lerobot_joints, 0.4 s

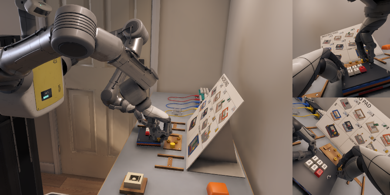R joints 108 46 -112 104 -115 44 -98, 616 -65 45, 0 -1 -100, 97 25 0, 9, tips 16 38 135, 26 65 136, 7 63 136, -11 44 72. L joints 111 24 -126 129 -163 92 -9, 575 47 36, 57 -29 -77, -82 -21 -53, 0, tips 19 -52 130, 25 -62 135, 7 -63 134, -11 -45 64. Torso joints 648. Base. Camera 707 -917 481, -16 94 -30, 98 17 2
{"right_j1.pos": 108.3, "right_j2.pos": 45.9, "right_j3.pos": -111.9, "right_j4.pos": 103.7, "right_j5.pos": -114.8, "right_j6.pos": 43.5, "right_j7.pos": -98.1, "right_grip.pos": 9, "right_thumb_x.pos": 16.5, "right_thumb_y.pos": 38.4, "right_thumb_z.pos": 134.9, "right_index_x.pos": 26.1, "right_index_y.pos": 64.6, "right_index_z.pos": 136.3, "right_middle_x.pos": 7.0, "right_middle_y.pos": 63.4, "right_middle_z.pos": 135.7, "right_ring_x.pos": -10.8, "right_ring_y.pos": 43.8, "right_ring_z.pos": 71.7, "left_j1.pos": 110.9, "left_j2.pos": 24.2, "left_j3.pos": -126.2, "left_j4.pos": 128.5, "left_j5.pos": -163.0, "left_j6.pos": 91.8, "left_j7.pos": -9.3, "left_grip.pos": 0, "left_thumb_x.pos": 19.1, "left_thumb_y.pos": -51.5, "left_thumb_z.pos": 129.8, "left_index_x.pos": 25.2, "left_index_y.pos": -61.9, "left_index_z.pos": 135.1, "left_middle_x.pos": 7.4, "left_middle_y.pos": -63.4, "left_middle_z.pos": 134.3, "left_ring_x.pos": -10.7, "left_ring_y.pos": -44.7, "left_ring_z.pos": 64.4, "t1.pos": 648.0, "forward.pos": 0.0, "left.pos": 0.0, "turn_left.pos": 0.0}

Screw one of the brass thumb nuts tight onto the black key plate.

{"right_j1.pos": 108.7, "right_j2.pos": 38.6, "right_j3.pos": -109.8, "right_j4.pos": 100.2, "right_j5.pos": -110.5, "right_j6.pos": 64.3, "right_j7.pos": -70.5, "right_grip.pos": 0, "right_thumb_x.pos": 17.7, "right_thumb_y.pos": 55.3, "right_thumb_z.pos": 128.3, "right_index_x.pos": 24.1, "right_index_y.pos": 51.6, "right_index_z.pos": 132.3, "right_middle_x.pos": 6.0, "right_middle_y.pos": 55.4, "right_middle_z.pos": 131.7, "right_ring_x.pos": -10.8, "right_ring_y.pos": 43.8, "right_ring_z.pos": 67.4, "left_j1.pos": 110.2, "left_j2.pos": 24.0, "left_j3.pos": -126.4, "left_j4.pos": 127.8, "left_j5.pos": -163.2, "left_j6.pos": 90.8, "left_j7.pos": -9.4, "left_grip.pos": 0, "left_thumb_x.pos": 16.7, "left_thumb_y.pos": -43.8, "left_thumb_z.pos": 132.7, "left_index_x.pos": 24.7, "left_index_y.pos": -59.3, "left_index_z.pos": 134.3, "left_middle_x.pos": 7.0, "left_middle_y.pos": -59.9, "left_middle_z.pos": 134.1, "left_ring_x.pos": -10.7, "left_ring_y.pos": -44.7, "left_ring_z.pos": 64.3, "t1.pos": 647.7, "forward.pos": 0.0, "left.pos": 0.0, "turn_left.pos": 0.0}
